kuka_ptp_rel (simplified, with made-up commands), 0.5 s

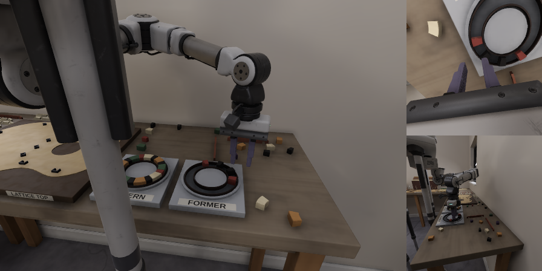R joints 25 101 96 120 84 78 62, 284 -422 930, 0 -1 -100, 43 90 -1, 30. Torso joints 673. Base. Camera -157 -253 1220, 89 -14 -44, -14 -99 2

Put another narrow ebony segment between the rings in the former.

PTP_REL {A1 3.36, A2 -2.35, A3 1.14, A4 -23.03, A5 -1.46, A6 2.43, A7 19.61}
